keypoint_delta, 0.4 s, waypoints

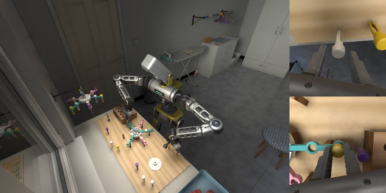R -225 997 978, -17 97 -18, -73 0 68, 22. L 200 1018 662, 23 97 7, -27 0 96, 42. Base. Camera 1113, -3 59 81, 100 6 0

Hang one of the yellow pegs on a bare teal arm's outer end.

R500510500494499505506499494 L500501500
